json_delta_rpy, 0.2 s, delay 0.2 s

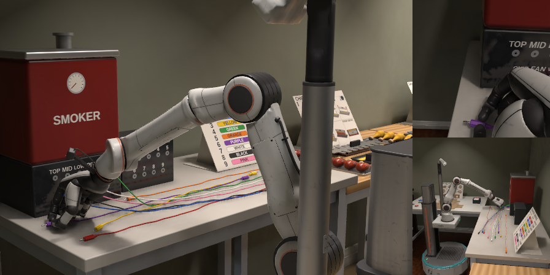R 736 219 3, 15 50 -86, 96 -28 0, 0, tips 25 51 154, 26 78 156, 9 62 91, -14 59 81, -31 59 73. Base. Camera -615 939 522, 71 -68 -18, -69 -72 0

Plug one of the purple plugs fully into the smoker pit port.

{"arm": {"position": {"x": 3.0, "y": -13.1, "z": 31.4}, "rotation": {"roll": 0.1, "pitch": -0.7, "yaw": -1.9}}}
